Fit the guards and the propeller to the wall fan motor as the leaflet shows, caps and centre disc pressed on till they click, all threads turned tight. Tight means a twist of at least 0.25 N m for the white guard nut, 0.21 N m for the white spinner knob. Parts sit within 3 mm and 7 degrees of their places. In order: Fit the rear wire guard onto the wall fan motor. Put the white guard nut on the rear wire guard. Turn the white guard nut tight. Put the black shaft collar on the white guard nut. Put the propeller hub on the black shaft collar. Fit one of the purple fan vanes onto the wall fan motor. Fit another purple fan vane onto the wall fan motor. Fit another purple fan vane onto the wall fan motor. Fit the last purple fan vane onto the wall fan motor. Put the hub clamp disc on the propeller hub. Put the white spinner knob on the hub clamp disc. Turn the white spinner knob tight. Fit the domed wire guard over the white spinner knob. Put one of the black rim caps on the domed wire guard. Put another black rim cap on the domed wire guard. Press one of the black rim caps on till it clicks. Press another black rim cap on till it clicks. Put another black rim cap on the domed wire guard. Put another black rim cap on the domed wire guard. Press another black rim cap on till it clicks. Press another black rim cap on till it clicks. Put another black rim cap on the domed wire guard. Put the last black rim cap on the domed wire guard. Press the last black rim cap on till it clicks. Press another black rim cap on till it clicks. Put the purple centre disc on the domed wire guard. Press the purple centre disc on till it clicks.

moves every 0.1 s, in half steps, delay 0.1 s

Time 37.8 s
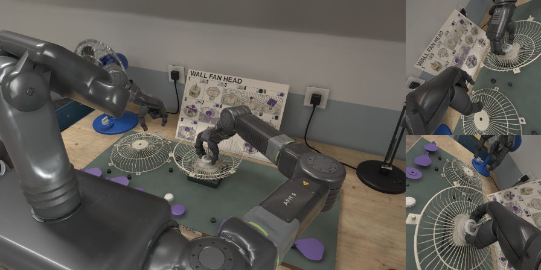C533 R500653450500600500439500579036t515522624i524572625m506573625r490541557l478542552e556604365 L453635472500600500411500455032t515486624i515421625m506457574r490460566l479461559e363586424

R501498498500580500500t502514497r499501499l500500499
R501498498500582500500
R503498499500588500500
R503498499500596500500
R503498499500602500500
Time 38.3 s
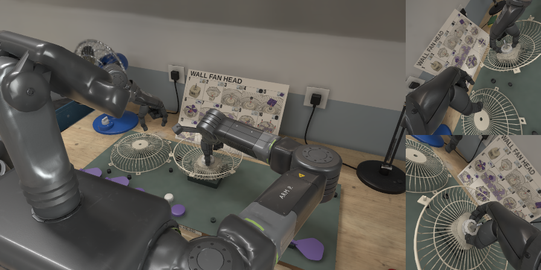C533 R500653450500600500521500598036t515521624i524572625m506573625r490542556l478542551e552599369 L453635473500600500411500455032t515486624i515421625m506457574r490460566l479461559e363586424

R503498499500606500500e428500552
R503496499501606498500
R503496499499606497500
R503496499498604499500e406510543
R502496496500606500500t504515497r500501500e401502539
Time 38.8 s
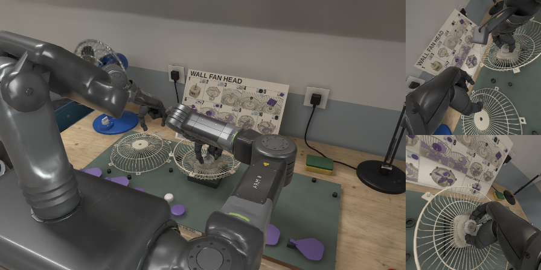C533 R500653450500600500593500538036t514521624i524572625m506573625r490542556l478542551e531601382 L453635473500600500411500455032t515486624i515421625m506457574r490460566l479461559e363586424

R503496495500582500500t502508499i500498500m500497499
R503496495498538499500t501500500i500501500m500499500r500499500
R502496496498486499500t500499500m500501500r500499500
R502496496500438500500t500498500i500502500m500502500e554484484
R502498496499408502500t500498500i500502500m500502500
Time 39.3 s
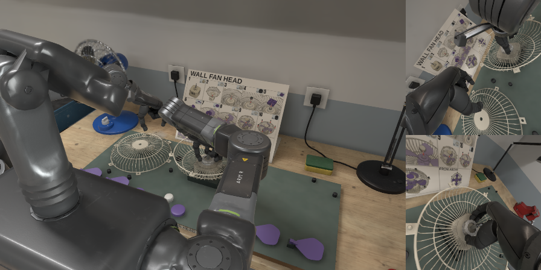C533 R500653450500600500599500516039t515519624i524573625m506574625r490542556l478542551e523601384 L453635473500600500411500455032t515486624i515421625m506457574r490460566l479461559e364586424

R502500496497398501500t500497500i500503500m500503500
R502500496497396501500t500497500e583488458
R500500496499398502500
R499498497499396502500i500501500m500501500r500499504l501498502
R499498497499396502500i500502500m500501500l501498505e564500451
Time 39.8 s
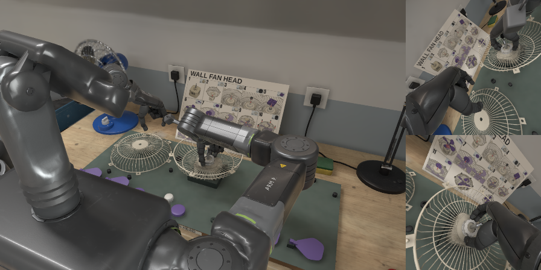C533 R500653450500600499545500589046t515515624i524576625m506577625r490542556l478542551e545598374 L453635473500600500411500455032t515486624i515421625m506457574r490460566l479461559e363586424

R502498496499402502500m500501500r500499507
R501498498502412501500e531494473
R501498498501418503500m500501500r500499504l500501503
R501496498501422503500r500500502l500500503
R501498498501424503500r500500502
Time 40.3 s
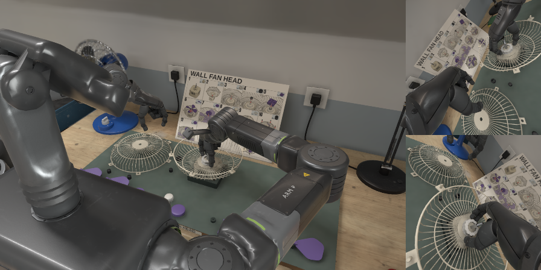C533 R500653449501600500455501589048t515515624i524578625m506578625r490540564l478540557e557598365 L453635473500600500411500455032t515486624i515421625m506457574r490460566l479461559e363586424

R503498499499424502500t500501500r500500502l501499502
R501498498499420502500t500506500i500498500m500498500r500500501
R499498497499418502500t500503500r500500501e456542532
R499498497500414500500t500505500
R499498497500406500500t500499500i500500501m500500501
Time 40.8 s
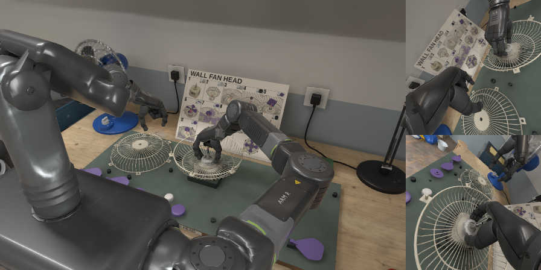C533 R500653450500600499409500542043t515518624i524576625m506577625r490540566l479539559e551606369 L453635473500600500411500455032t515486624i515421625m506457574r490460566l479461559e363586424

R499496497502428501500t500501500i500496500m500496500
R499498497502466501500t500499500m500495500
Ri500495500m500495500
R503496495499502497500i500496500m500495500
R502498496499528497500i500496500m500498500
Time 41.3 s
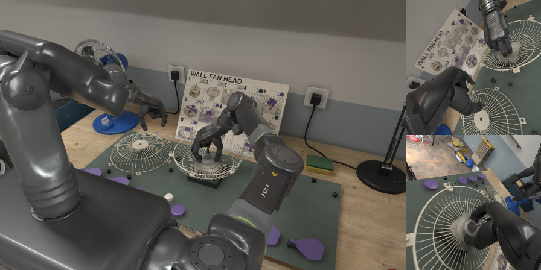C533 R500653450500600500400500503040t515517624i524571625m506572626r490540566l479539559e539607377 L453635473500600500411500455032t515486624i515421625m506457574r490460566l479461559e363586424

R503498499501564498500i500498500m500500499e564502460
R504498497502586501500t501507499m500498499r500500499
R504498495502590501500t501513498i499496499m500495498r500500497l500500498
R504498497502588501500t501516497i499493498m500493498
R503498499502584501500t501512498i499492498m500492498r500500497l501500497
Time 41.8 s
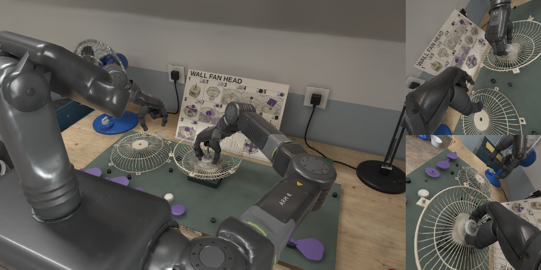C533 R500653450501600499426501567036t515521624i524571625m507572625r490540564l479539558e554605366 L453635472500600500411500455032t515486624i515421625m506457574r490460566l479461559e363586424

R501498498502580501500t501512498i499491498m499490498r500500497
R503498499502578501500l501501498
R504498497500580500500t501513498r500500497l500500498
R504498497500584500500m500492498l500500498
R502498496500592500500r500501497l500500498
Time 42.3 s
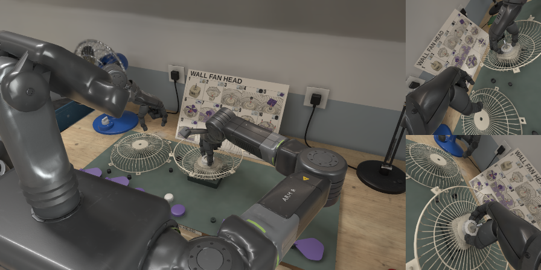C533 R500653450500600499485501599035t516520624i524570625m506570625r490540560l479539555e556600365 L453635473500600500411500455032t515486624i515421625m506457574r490460566l479461559e363586424

R502498496500600500500
R502498496500604500500t499513497r500501498l500501498
R502498496501604498500
R502498496501602498500t499511498i499494499m500493498r500501498e419504548
R502498496500602500500t500509498i499495499m500494498l500501499
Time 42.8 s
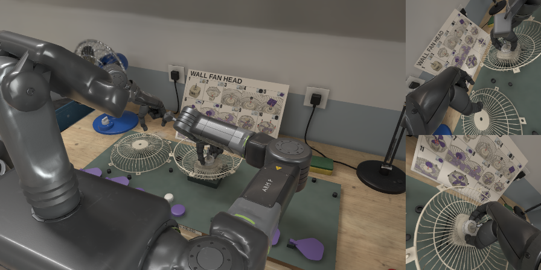C533 R501653450500600500571500570035t515520624i524570625m506570625r490541558l479540552e543601376 L453635473500600500411500455032t515486624i515421625m506457574r490460566l479461559e363586424

R503498495500602500500e407506542
R501498494500598500500t501508499i499496499m500495498r500501499e407496535
R500496496501562498500t500503500i500499500m500498500r499500500
R500496496501516498500t499500500i500501500m500501500r500500501l500499501
R500496496500464500500t500499500i500501500m500501500
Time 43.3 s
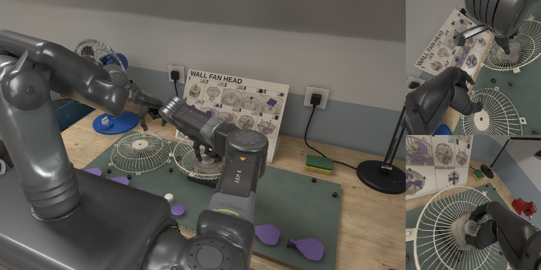C533 R501653450500600500600500502037t514519624i525570625m507571626r490542556l478541551e522601385 L453635473500600500411500455032t515486624i515421625m506457574r490460566l479461559e363586424

R502498496499420502500t500498500i500501500m500501500e568482479
R502498496500400500500t500497500i500502500m500502500
R502498496500396500500t500495500i500506500m500506500r500499501
R499498497499396502500t500496500i499506500m500507500r500498503l500500503e582490455
R498498499499396502500t501499500i499505500m500504500r500497504l501499503
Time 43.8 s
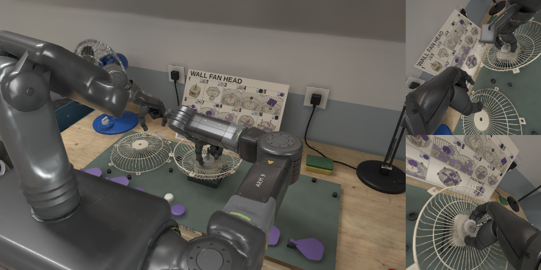C533 R501653450500600499562500578048t514514624i524576626m507578626r491541558l478540553e543598376 L453635472500600500411500455032t515486624i515421625m506457574r490460566l479461559e363586424

R501498498499398502500r500499506
R502498496499400502500i500501500l501498503e558502454
R501496498501408503500r500501503e542494465
R501496498501416503500l500500502
R501496498501422503500r500500502l500500502e516504485
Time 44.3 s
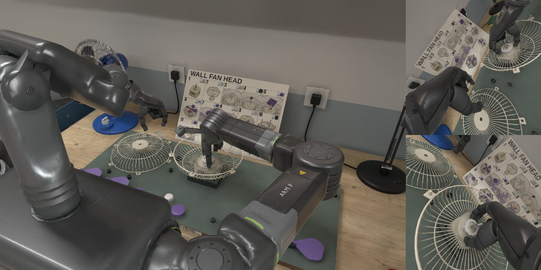C533 R500653449501600499477501597049t515515624i524578626m507579626r491540564l479538557e556597365 L453635473500600500411500455032t515486624i515421625m506457574r490460566l479461559e363586424

R500498500501426503500
R502496501501426503500
R501498498499424502500t500502500i500499500m500498500l500501501
R502498496500420500500t500507500i500496500m500496499r499501499l500501500e468544525
R499498497502416501500t500502500i500499500m500499500r499501500l500501501
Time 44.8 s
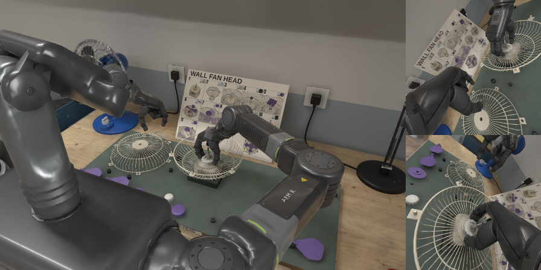C533 R500653450500600499424501565048t515516624i524578626m507578626r491540566l479539559e555602366 L453635473500600500411500455032t515486624i515421625m506457574r490460566l479461559e363586424

R500500496500410500500t500507499i499496499m500496499r500501499l501500500
R499498497500410500500t500499500i500497500m500498500r500500501l500500501
R499496497500440500500i500495500m500495500
Ri500496500m500496500
Ri500495500m500495500
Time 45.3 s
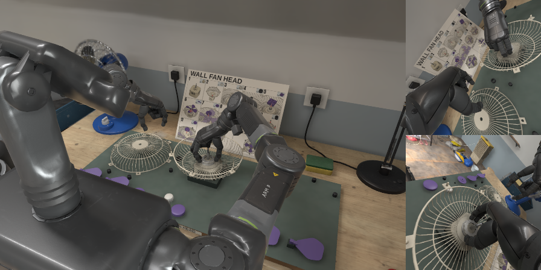C533 R500653450499600500400499503041t515517624i524572625m507573625r490540566l478539560e539607377 L453635473500600500411500455032t515486624i515421625m506457574r490460566l479461559e363586424

Ri500498500m500495500
Rt500501500i500499500m499500500
Rt500507499i500497499m500498499r500500499l501500499
R504500497500504500500t500512498i499495499m500496498r500500497l501500497
R503500499500536500500t501515498i499493499m500493498
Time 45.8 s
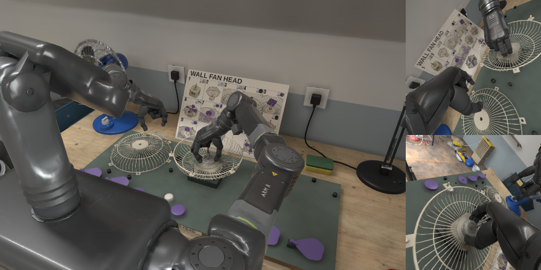C533 R500653450500600500400500503038t515519624i524571625m506571625r490540566l479539559e538606377 L453635473500600500411500455032t515486624i515421625m506457574r490460566l479461559e363586424

R503498499501574498500r500500497l501500497
R504498497503590499500t501514497i499492498m499492498r500500497l501500497e574496447
R502500496502588501500i499491498
R501498498502586501500r500500497l500500498
R501498498502582501500t500513498r500500497l500500498e527468482
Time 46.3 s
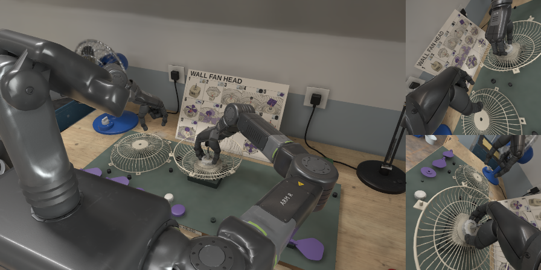C533 R500653450501600500425501566036t516520624i524571625m506571625r490540561l479539555e553606367 L453635472500600500411500455032t515486624i515421625m506457574r490460566l479461559e363586424

R502498496502576501500
R502498496500578500500r500501497l500501498e503484499
R504498497500582500500
R504498497500586500500
R502498496500594500500
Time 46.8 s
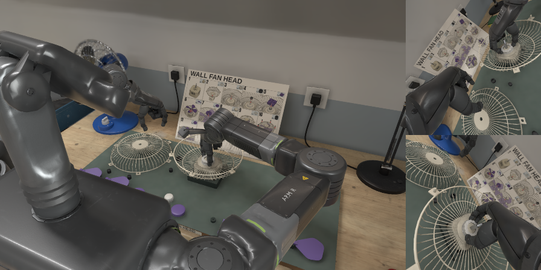C533 R500653450500600500490500599035t515520624i524570625m506570625r490541557l479540552e556600365 L453635473500600500411500455032t515486624i515421625m506457574r490460566l479461559e363586424

R502498496500602500500t502514497r500501499l500501499
R502498496500602500500e434496548
R502496496500604500500
R502496496501604498500r499501499l500501500
R500496496501604498500e410510543
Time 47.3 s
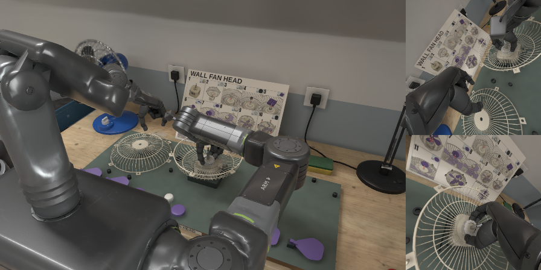C533 R501653450499600500574500567035t516520624i524570625m506570625r490542557l478541551e542600376 L453635473500600500411500455032t515486624i515421625m506457574r490460566l479461559e363586424

R500496496500604500500
R500496496500590500500t500509499i499495499m500495499e415500530
R500496496500550500500t500502500i500499500m500499500
R499496497500500500500t500499500i500501500m500501500
R500496496500448500500t501499500i500502500
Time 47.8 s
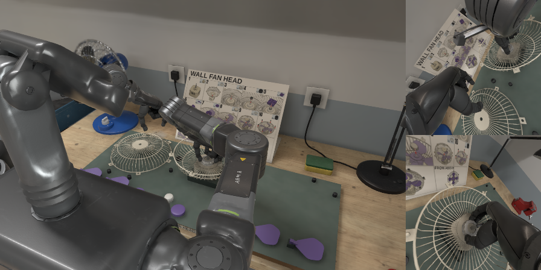C533 R501653450500600500600500503037t515519624i524571626m506571626r490542556l478542551e522601385 L453635473500600500411500455032t515486624i515421625m506457574r490460566l479461559e363586424

R502498496500412500500t501498500i500502500m500501500
R501498498500400500500t500497500i500503500m500502500e583482467
R501498498500398500500t499495500i500506500m500507500r500500502l500499502
R499498497499398502500t499496500r501497503
R499500497499398502500t499499500i499504500r500498506l501498505e575496450
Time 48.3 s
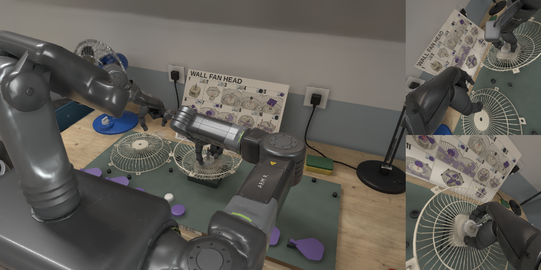C533 R501653450500600500565500576047t516515624i524576626m506576626r490542557l478541552e540598377 L453635472500600500411500455032t515486624i515421625m506457574r490460566l479461559e363586424

R501498498499396502500r500499504l501499503
R501498498499398502500t500502500m501500500r500500503
R501498498501410503500r500500502l501498503e538496467
R501498498501418503500r500500502
R501496498501422503500r500500502
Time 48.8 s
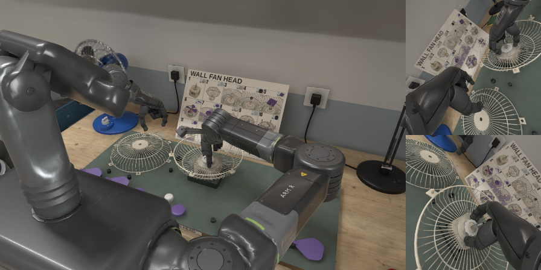C533 R500654450501600499480501598049t515515624i523578626m506579626r490540563l479539557e555598366 L453635473500600500411500455032t515486624i515421625m506457574r490460566l479461559e363586424

R501496498501424503500r500500502l500500501
R503498499502424501500t500502500i500497500m500497500r500500502l500501502
R501498498500422500500t500504499m500497499l500501501
R501498498500420500500t500502500i500498500m500498500e459542529
R499498497500414500500
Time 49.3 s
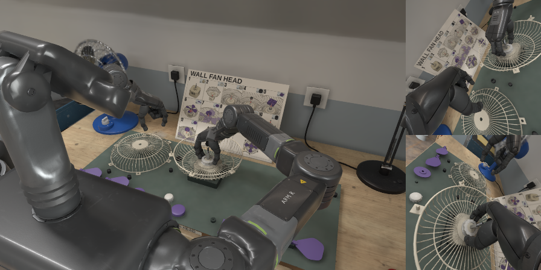C533 R500653450501600500420501560043t515518624i523576626m507576625r490540566l479539559e554603366 L453635473500600500411500455032t515486624i515421625m506457574r490460566l479461559e363586424

R500500496500408500500
R500498496500418500500t500499500i500495500m500495500
R500498496500454500500m500494500
Ri500494500m500494500
Ri500494500m500494500
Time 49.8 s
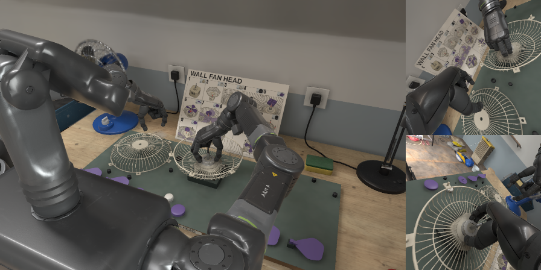C533 R500653450500600500400500502040t515517624i523572626m507571626r490540566l479539559e538607377 L453635473500600500411500455032t515486624i515421625m506457574r490460566l479461559e363586424

R504498497500518500500t500501500i500499500m500499500
R504498497501554498500t500507499i500497499m500496498r500500499e556502467
R505498498501582498500t500513498i499495498m499494497r500500497l500500497
R504498495502590501500t501515498i499493498m499492497l501500497
R504498497502588501500t502513498m499491497r500500497
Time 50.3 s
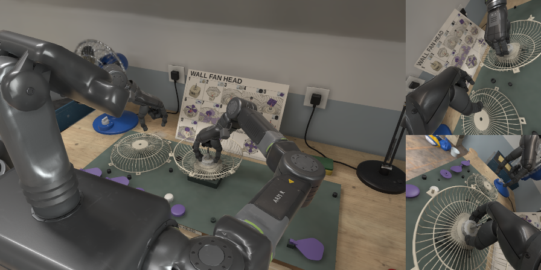C533 R500653450501600500410501543037t514519624i524570625m506571626r490540564l479539558e548607371 L453635473500600500411500455032t515486624i515421625m506457574r490460566l479461559e363586424

R502498496502586501500m500490497r500500497l501501497
R502498496502580501500t502511498
R502498496502578501500r500500497
R502496496500580500500r500501497l500500498
R502496496500582500500
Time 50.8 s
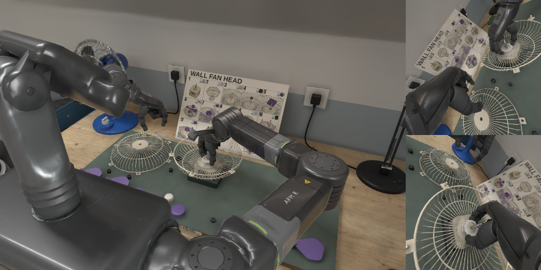C533 R500653450500600500466500594036t514520624i524570625m506572626r490540560l479540554e557602364 L453635473500600500411500455032t515486624i515421625m506457574r490460566l479461559e363586424

R502498496502588501500t503511498r500501498l500500498
R500496496503598499500
R500496496501604498500
R499496497500604500500t501511498i499492498r499501499l500501499e429498550
R499496497502604501500
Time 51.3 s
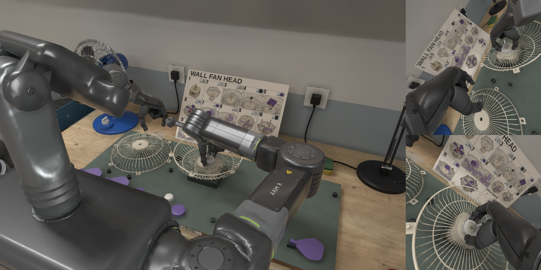C533 R501654450500600499550501586036t516520624i524570625m506571626r490541557l479540552e548601372 L453635473500600500411500455032t515486624i515421625m506457574r490460566l479461559e363586424

R499496497501604498500
R499496497501604498500t502512498i499494499r500501499l500501499e406506543
R499494497501604498500m500492497e401494539
R497494496501578498500t501506500i500497500m500496499e423486527
R499494497t501500500i500500499m500500501r500499501l500499501
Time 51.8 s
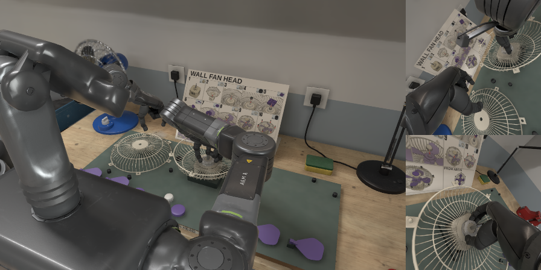C533 R501654450500600499600500509036t514519624i524570625m507571626r490542556l478542551e525602384 L453635473500600500411500455032t515486624i515421625m506457574r490460566l479461559e363586424

R501494498503480499500t500499500i500501500m500501500
R501496498502434501500t500498500i500501500m500501500
R501496498500406500500t500497500i500502500m500502499
R501498498500400500500t500496500i500502500m500503500e585484461
R499498497500400500500t500496500i500506500m500506500r500500503l501500502
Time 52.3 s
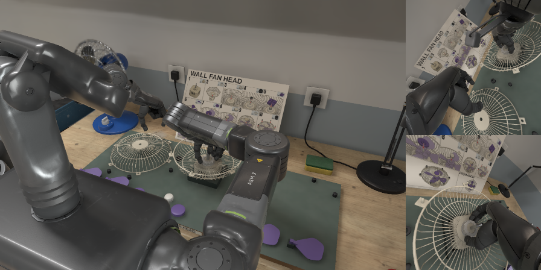C533 R501653450500600500586500552042t514516624i524572625m506573626r490541557l478541552e532599381 L453635472500600500411500455032t515486624i515421625m506457574r490460566l479461559e363586424

R499498497499400502500m500505499r500499504l501498503
R499498497499398502500t501500500m500503499l501499505e573498451
R501498498501398503500t501501500r500499505
R502498496501404503500r500500504l500500503
R502498496501414503500t500501500e534494470
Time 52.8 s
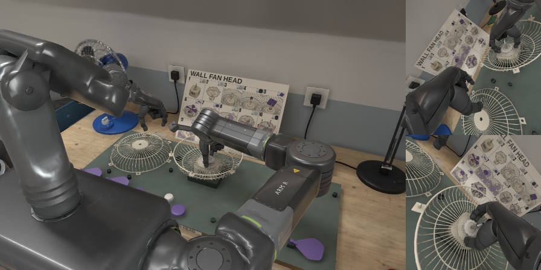C533 R500653450501600499508501600049t515514624i524578625m507579625r490540563l479539557e552598369 L453635473500600500411500455032t515486624i515421625m506457574r490460566l479461559e363586424

R503498499501418503500t500503500i500498500m500497500r500500503l500500502
R502496501501422503500t500505500m500498500r500500501
R500498500499426502500t500503500m500498500r500500501
R501498498500424500500t500505500i500497500m500498500
R501498498500422500500t499500500i500499500m500499500
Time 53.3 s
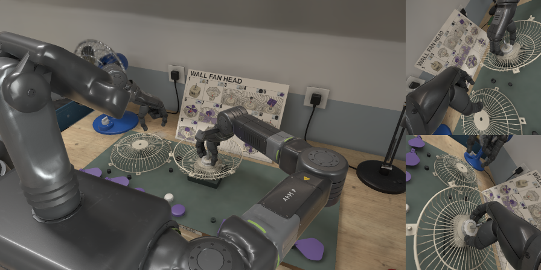C533 R500653450501600499438501578044t515518624i524576625m506576625r490540566l478539559e556600365 L453635473500600500411500455032t515486624i515421625m506457574r490460566l479461559e363586424

R499498497501424503500t500499500i500498500m500498500e462538528
R499498497501450503500i500495500m500495500
hold
Ri500495500m500495500
R503498495501500498500i499500500m500495500
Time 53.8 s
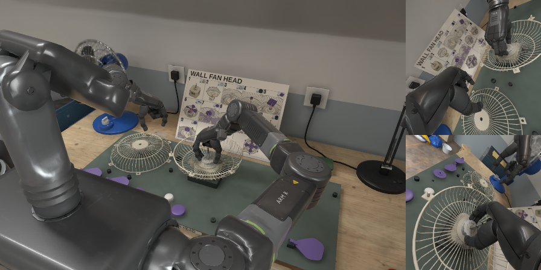C533 R500653450499600500411500545040t515517624i524571626m506571625r490540566l478539559e550606369 L453635473500600500411500455032t515486624i515421625m506457574r490460566l479461559e363586424

Rt500502500i500498500m500499500
R504498497t500507499i499496499m500498499r500500499
R504498497500504500500t501513498i499493498m500495498r500500497l501500498
R504498497500532500500t501519496i499489497m499491496
R504498497500564500500t502521495i499489497m499490496r500500497l501501497
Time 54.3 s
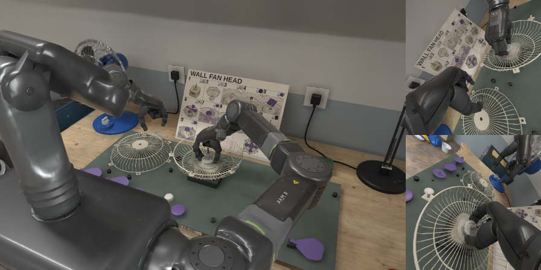C533 R500653450500600500412500548036t515519624i524571625m507571625r490540564l479539558e551606369 L453635473500600500411500455032t515486624i515421625m506457574r490460566l479461559e363586424

R504498497500578500500i499488497m499489496r500500497
R504498497502580501500m500489497l500500498e521480484
R501498498503578499500r500500497l500500498e509502491
R502496496500582500500l500500498e493512505
R502496496500584500500
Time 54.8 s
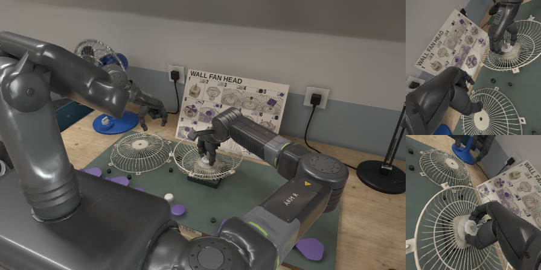C533 R500653450500600500466500594035t515521624i525570625m506571625r490540560l479540555e557603364 L453635473500600500411500455032t515486624i515421625m506457574r490460566l479461559e363586424

R501498498501590498500t501519496m500488496r500501497l500501498
R502496496501596498500
R502496496500600500500
R502496496500600500500r500501499l500501498e432498549
R502496496501574498500
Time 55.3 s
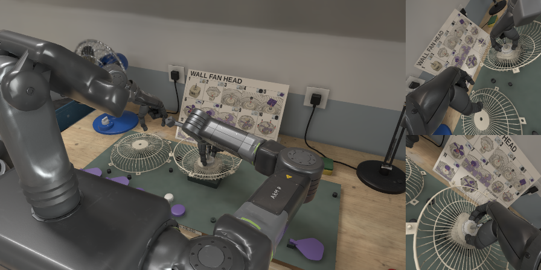C533 R500654450499600500559501581035t513520624i525570625m507571625r490541557l478541552e544604374 L453635473500600500411500455032t515486624i515421625m506457574r490460566l479461559e363586424

R502496496501534498500
Rt507521496r499502499
Rt509521496i497490498
Rt509520496
Rt504510498i499495499m499494498r500499500
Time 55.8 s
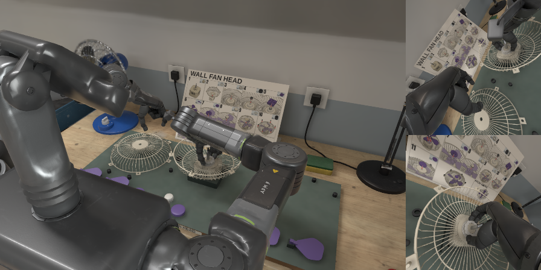C533 R500653450500600500570500572035t511520624i525569625m507571625r490543556l478542551e541604376 L453635473500600500411500455032t515486624i515421625m506457574r490460566l479461559e363586424

R503496495500498500500t499500500i501500500m499500500
Rt498499500i501500500m500501500
Rt498499500i500501500m500502500
R499498497499480502500t499499500i500502500m501502500
R499498497499448502500t500501500i500499500m501500500
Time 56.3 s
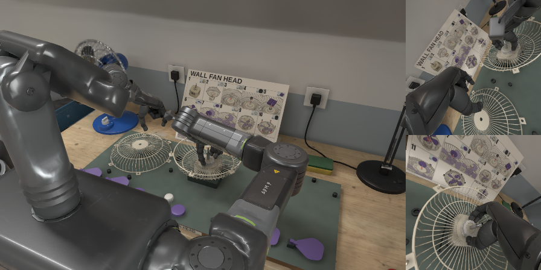C533 R501653450500600500565500576040t510518624i525572626m507573625r490542556l478542551e542604375 L453635473500600500411500455032t515486624i515421625m506457574r490460566l479461559e363586424

R499500497500430500500t500498500i500502499m500502500e550496466
R502498496500424500500
R502498496500422500500
R499498497500422500500t505502500i498501501m499499500r500499504l500499503
R498498499501444503500t505507500i498496501m499494500r500498510l501497509
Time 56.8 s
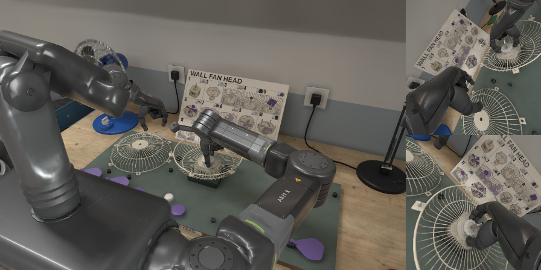C533 R501653450501600499508501600043t510516624i525574625m507575626r490542556l478542551e552604368 L453635472500600500411500455032t515486624i515421625m506457574r490460566l479461559e363586424

R501496498501476503500
Ri500494500m500494500
Rt500505499i500496499m500497499
R502498496500512500500t501514497i499492498m500493497r500501498l500501498
R502498496500528500500t502523495i498489497m499490496r500500497l501500497e491494509
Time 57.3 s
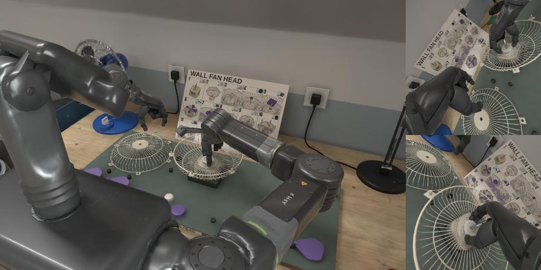C533 R501653450500600500491500600037t515519624i524571626m507572626r490540566l479539559e555605366 L453635473500600500411500455032t515486624i515421625m506457574r490460566l479461559e363586424

R501498498502538501500t502524494i498488497m499488496l501500497
R501496498502540501500t504524494m499487496r500500497l501501498
R499496497500538500500i499488497r500500497l501500498
R501496498500532500500t507523494l500500498
R501496498500522500500t509523494i498488497r500500497l500500498
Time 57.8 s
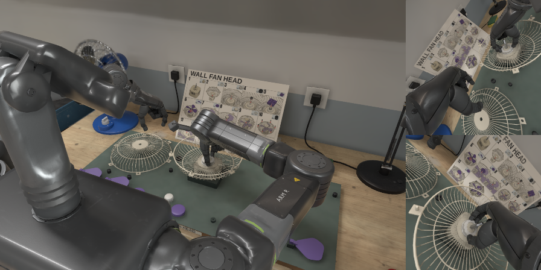C533 R501653450500600500525500597033t509522624i525570625m506570625r490540561l479540555e552604369 L453635473500600500411500455032t515486624i515421625m506457574r490460566l479461559e363586424

R499496497500514500500
R499496497501508498500t512523494r500501497l500501498
R499496497500506500500
R499496497500506500500t514523494r500501498l500501498
R499496497500506500500
